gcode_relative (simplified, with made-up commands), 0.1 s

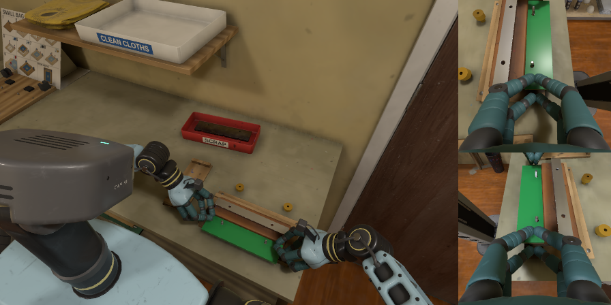R 330 -229 850, 3 70 -71, 100 -4 0, 0, tips 19 -7 131, 19 6 129, -19 6 129, -19 -8 129. L 341 -2 849, -3 -62 -79, -100 5 0, 0, tips 18 6 131, 19 -7 131, -19 -4 131, -19 8 130. Base. Camera -8 -245 1538, 63 29 -72, 40 -91 -2

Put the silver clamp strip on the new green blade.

T1 G91 G1 X11.6 Y-0.9 Z3.4 A-1.4 B0.3 C0.0 S1.9
T1 M100 (thumb) 0.0 1.0 0.0
T1 M100 (index) 0.0 -3.0 0.0
T1 M100 (middle) 0.0 -2.0 0.0
T1 M100 (ring) 0.0 3.0 0.0
T2 G91 G1 X11.7 Y0.0 Z3.8 A0.1 B0.0 C-0.5 S0.0
